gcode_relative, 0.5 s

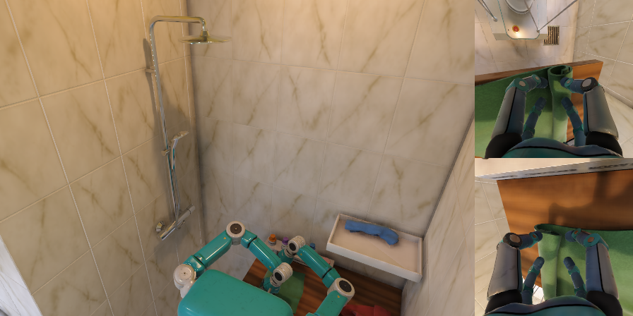R 491 -14 46, 0 39 -92, -70 -65 -28, 51, tips 0 -32 123, 32 0 124, 0 32 123, -32 0 123. L 297 -17 42, 1 38 -93, -70 66 26, 37, tips 0 23 123, 22 0 122, 0 -27 123, -27 0 123. Base. Camera -615 -357 1357, 77 42 -49, 47 -88 0

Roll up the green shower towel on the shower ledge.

T1 G91 G1 X-0.5 Y15.1 Z17.5 A-15.3 B-0.1 C0.0 S51.1
T2 G91 G1 X-0.6 Y14.6 Z19.0 A-15.2 B0.3 C-0.1 S50.7
T2 M100 (thumb) 0.0 9.0 -0.1
T2 M100 (index) 10.2 0.0 1.2
T2 M100 (middle) 0.0 -5.0 0.2
T2 M100 (ring) -5.0 0.0 0.2
